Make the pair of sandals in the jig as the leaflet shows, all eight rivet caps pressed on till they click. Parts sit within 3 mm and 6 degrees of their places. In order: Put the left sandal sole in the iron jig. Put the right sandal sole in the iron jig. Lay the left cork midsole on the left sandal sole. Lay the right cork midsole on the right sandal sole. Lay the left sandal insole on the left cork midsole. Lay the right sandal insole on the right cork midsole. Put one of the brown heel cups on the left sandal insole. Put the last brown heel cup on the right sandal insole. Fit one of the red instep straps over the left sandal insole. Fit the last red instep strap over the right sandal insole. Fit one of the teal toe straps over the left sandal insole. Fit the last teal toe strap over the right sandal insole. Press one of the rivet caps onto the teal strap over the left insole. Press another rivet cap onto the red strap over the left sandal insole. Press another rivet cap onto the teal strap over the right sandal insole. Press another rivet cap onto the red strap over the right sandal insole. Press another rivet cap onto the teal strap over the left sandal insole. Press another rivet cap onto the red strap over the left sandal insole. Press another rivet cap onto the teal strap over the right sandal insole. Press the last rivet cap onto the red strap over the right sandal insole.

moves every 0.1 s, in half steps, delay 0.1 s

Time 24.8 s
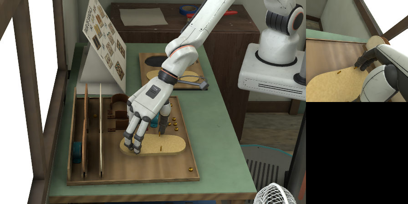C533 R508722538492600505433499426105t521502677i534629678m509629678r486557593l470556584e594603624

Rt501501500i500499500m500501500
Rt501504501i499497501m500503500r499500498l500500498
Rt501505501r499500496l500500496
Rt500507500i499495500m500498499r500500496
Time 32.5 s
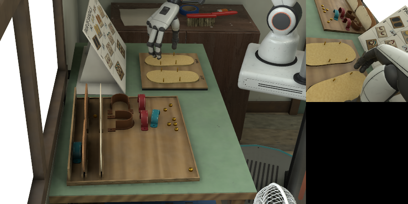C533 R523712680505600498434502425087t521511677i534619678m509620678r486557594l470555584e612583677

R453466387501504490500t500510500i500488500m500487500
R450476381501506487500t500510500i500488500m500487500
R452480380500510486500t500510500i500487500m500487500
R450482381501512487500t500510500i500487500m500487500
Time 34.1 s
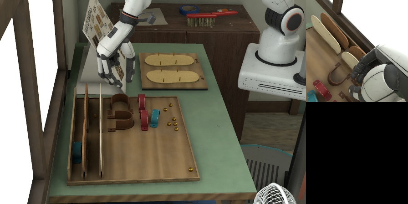C533 R484695579524597495410520461016t522547676i533585677m509585677r486557593l470555584e587599643

R456484384483526515500
R456484386481524515500
R456484386479524513500
R456488386480520512500
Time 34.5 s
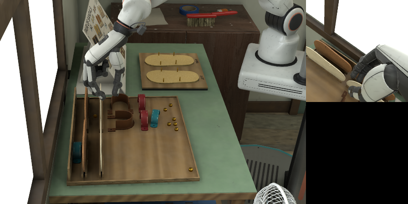C533 R472690550513597480403508479020t521545677i533587678m509587678r486557594l470555585e581611629

R458494391482516510500
R467502419486510509500
R478506448492506506500
R482506464
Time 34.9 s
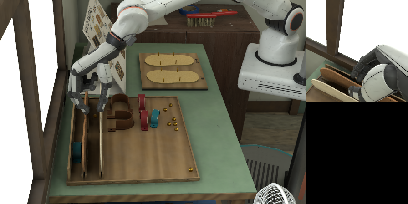C533 R465689530506595470401502488020t521545677i533587678m509587678r486557594l470555585e576624621

R484508462494502503500
R485512464
R489522473
R494536483
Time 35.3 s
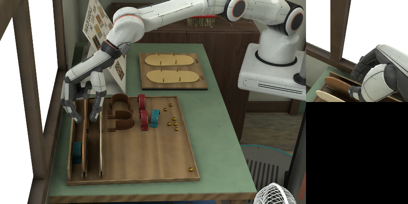C533 R461692520504594467401501490020t521545677i533587678m509587678r486557594l470555585e571646614

R498530493
Re501508499
hold
hold
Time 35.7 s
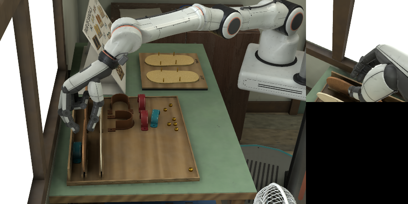C533 R460697518504594467401500490020t521545677i533587678m509587678r486557594l470555585e570651613

hold
hold
hold
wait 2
R506514503499500501500t500503500i500497500m500497500
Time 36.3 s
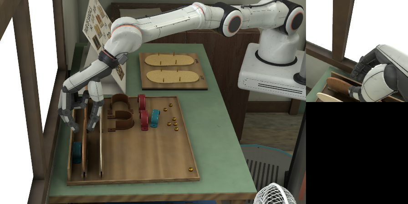C533 R460697519504594466401500490020t521545677i533587678m509587678r486557594l470555585e570650613

R507530504500500503500t500505499i500499500m500498499r500500499
R507534504t500502500i500499500m500498500r499500500
R503530503t500502500m500499500r500500499
R503524503t500505498i500498499m500497499r500500498l500500498
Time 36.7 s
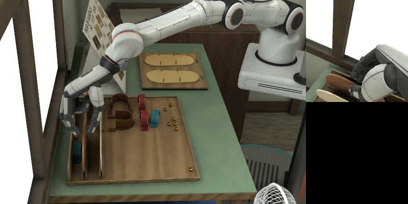C533 R460702519503594467401499489015t522549676i533586678m509585678r486557594l470555585e572644614

R503516503t499500500i500499500m500499500r500500501l500500501
R504506501t500498500m500501500r500500501l500500501
Rt500497501
hold
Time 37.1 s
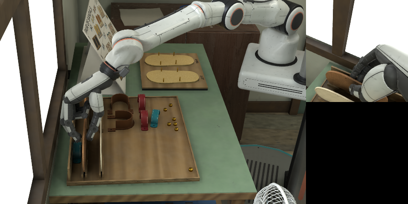C533 R460706519503594466401499490013t521550676i533585678m509584678r486557594l470555585e572644614

Rt500501500i500498500m500498500
R503496503t500504500i500496500m500496500
Ri500496500m500496500
Rt500504500i500495500m500495500
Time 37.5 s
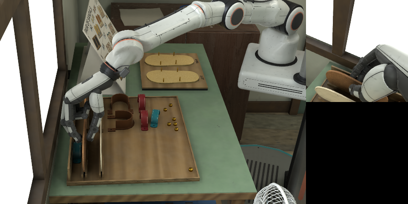C533 R460706519503594466401499490009t521551676i534582678m509582678r486557594l470555585e572644614

Rt500503500i500495500m500495500
Rt500503500i500495500m500495500
Rt500499500i500495500m499500500
Rt500503499i500499499m500499499r500500499l500500499
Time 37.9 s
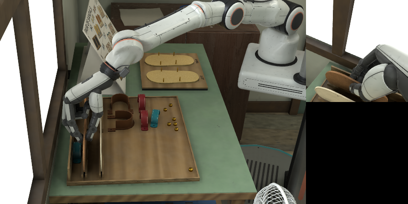C533 R460706519503594466401499490002t521553677i534577678m509577678r486557594l470555585e572644614

Rt501508498i499499499m500498499r500501497l500501497
Rt501512496i499498498m500496498r500500496l501501496
Rt501509497i499496498r500500496l501501496
Rt501509497i499495498m500495498r500500496l501501496
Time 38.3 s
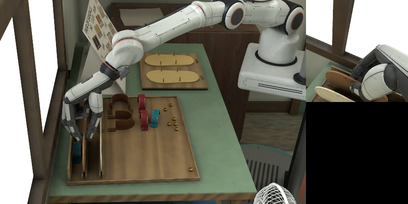C533 R460706519503594466401499490001t522555676i534577678m509577678r486557590l470556581e572644614

Rr500500496l501501497
Rr500501496l501501497
Rm499495498r500501496l500501497
R503494503
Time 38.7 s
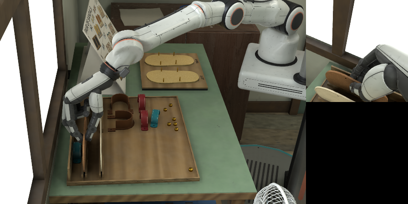C533 R460706519503594467401499490001t522555676i534577678m509577678r486558585l470558577e572644614

R503480503r499501496l500501497
R504462501
R506440503r500501497l500501497
R506424506r500502498
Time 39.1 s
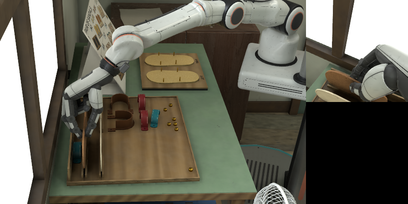C533 R460700519502594466401499490001t522555676i534577678m509577678r486559581l469559573e572643614

R510404518500504497500
R518394534498506493500
R525408549498508490500
R530432559500512489500
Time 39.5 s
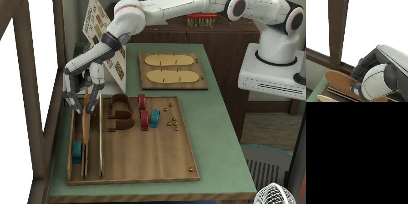C533 R462681523504594465400502493001t522555676i534577678m509577678r486560580l469560572e573637615

R533450567500514486500
R539460581498518482500
R545474595497522477500
R551488606494526475500
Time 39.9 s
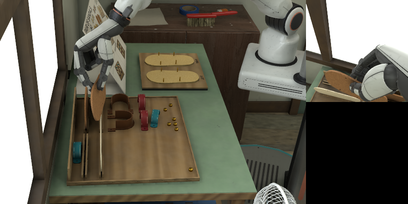C533 R469672538510592462401513505001t522555676i534577678m509577678r486560580l469560572e580616624

R554500615494530472500
R555506616492532470500
R555508616492530470500
R558508619491532469500
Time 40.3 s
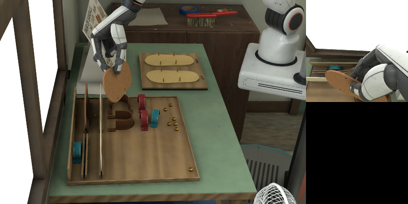C533 R481672561517586452409532525001t522555676i534577678m509577678r486560580l469560572e590599638

R558508619489532471500
R558510619488532472500
R558510619488534472500
R558510619488534472500
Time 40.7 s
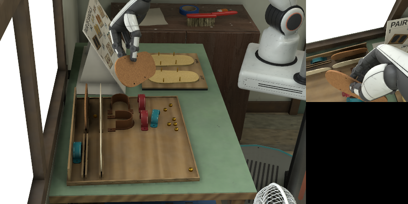C533 R492673585520576438426552541001t522555676i534577678m509577678r486560580l469560572e600588651

R558510619487534473500
R559510617487534476500
R561510616485534478500
R562510617482536478500
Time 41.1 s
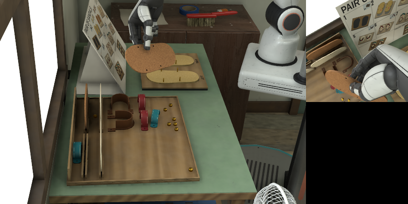C533 R506675613512564424452571551001t522555676i534577678m509577678r486560580l469560572e615581663

R561512616482536478500
R561516616482536478500
R561522613483536481500
R559538609483534483500
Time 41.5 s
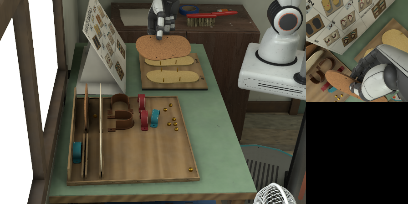C533 R516677634500552415474582551001t522555676i534577678m509577678r486560580l469560572e624579667

R556554600484532485500
R546578585487526488500
R537598568490520490500
R525604543494512492500
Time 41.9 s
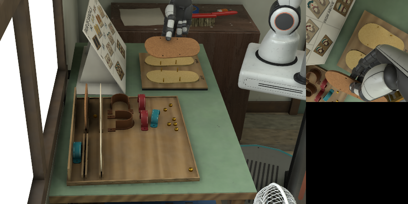C533 R526690653485542411492590543001t522555676i534577678m509577678r486560580l469560572e628578670

R516598524498508496500
R510578510
R504552504
R503526503
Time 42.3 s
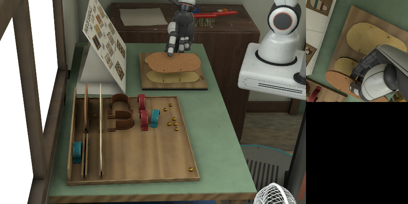C533 R528709658482540410496591541001t522555676i534577678m509577678r486560580l469560572e616581676

hold
R503500500
Rt500508498i499496499m500494497r499501499
hold
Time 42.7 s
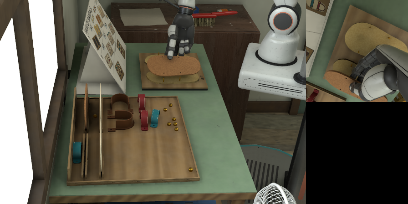C533 R529711658481541411497591542001t522555676i534577678m509577678r486560579l469560572e614582676

hold
hold
hold
R500500500
R499500499
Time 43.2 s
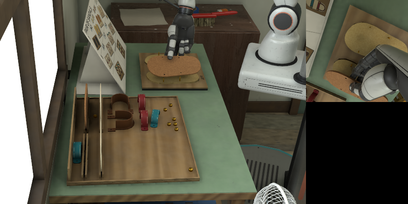C533 R529711658481541411497591542001t522555676i534577678m509576677r485561579l469560572e614582676

hold
hold
hold
R503506503500500503500
R503512503502500504500
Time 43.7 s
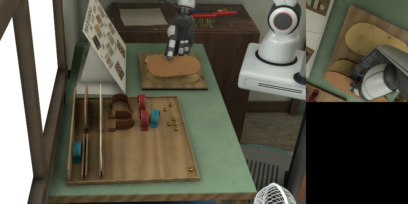C533 R528711658481541411497591542001t522555676i534577678m509576677r485561579l469560572e614582676

R503512503502500504500
R501510501
R501508501
R500508500
